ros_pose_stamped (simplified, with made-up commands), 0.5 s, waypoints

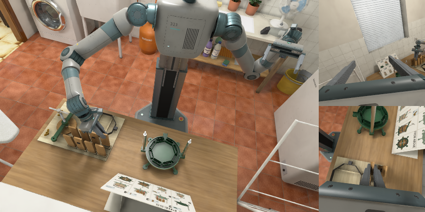R 539 -361 163, 6 37 -93, 99 -14 0, 11. L 321 431 606, 87 -48 -7, -49 -86 -16, 128. Base. Camera 1039 -125 1148, -60 4 -80, -7 99 11
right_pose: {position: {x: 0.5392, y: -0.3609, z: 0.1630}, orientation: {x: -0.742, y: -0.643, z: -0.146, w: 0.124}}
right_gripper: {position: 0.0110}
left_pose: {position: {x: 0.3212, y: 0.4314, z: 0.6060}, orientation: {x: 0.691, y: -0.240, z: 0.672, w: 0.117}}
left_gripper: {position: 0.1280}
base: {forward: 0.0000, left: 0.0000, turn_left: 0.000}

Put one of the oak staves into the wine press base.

right_pose: {position: {x: 0.5684, y: -0.2863, z: 0.2486}, orientation: {x: -0.504, y: -0.842, z: -0.098, w: 0.164}}
right_gripper: {position: 0.0000}
left_pose: {position: {x: 0.3220, y: 0.4317, z: 0.6055}, orientation: {x: 0.691, y: -0.240, z: 0.672, w: 0.117}}
